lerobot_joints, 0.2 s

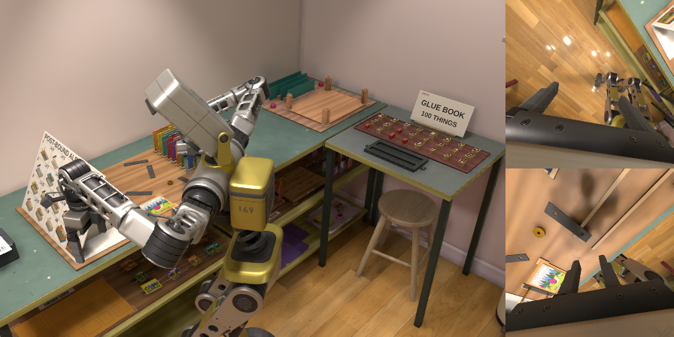R joints 33 107 -46 133 -75 70 -83, 250 -343 98, -8 20 -98, -94 -35 0, 34. L joints 22 118 6 116 127 -103 26, 273 378 329, 0 0 -100, 0 -100 0, 110. Torso joints 370. Base. Camera -354 1264 1185, 19 -82 -54, -98 -21 -1
{"right_j1.pos": 32.8, "right_j2.pos": 106.8, "right_j3.pos": -45.9, "right_j4.pos": 132.9, "right_j5.pos": -74.7, "right_j6.pos": 70.0, "right_j7.pos": -82.6, "right_grip.pos": 31, "left_j1.pos": 21.9, "left_j2.pos": 117.6, "left_j3.pos": 6.1, "left_j4.pos": 115.6, "left_j5.pos": 126.9, "left_j6.pos": -103.2, "left_j7.pos": 26.1, "left_grip.pos": 100, "t1.pos": 369.7, "forward.pos": 0.0, "left.pos": 0.0, "turn_left.pos": 0.0}

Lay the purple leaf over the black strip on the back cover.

{"right_j1.pos": 32.8, "right_j2.pos": 106.6, "right_j3.pos": -45.7, "right_j4.pos": 132.9, "right_j5.pos": -74.8, "right_j6.pos": 70.2, "right_j7.pos": -82.5, "right_grip.pos": 31, "left_j1.pos": 22.4, "left_j2.pos": 117.3, "left_j3.pos": 5.7, "left_j4.pos": 115.6, "left_j5.pos": 126.8, "left_j6.pos": -103.4, "left_j7.pos": 26.0, "left_grip.pos": 100, "t1.pos": 369.7, "forward.pos": 0.0, "left.pos": 0.0, "turn_left.pos": -2.7}
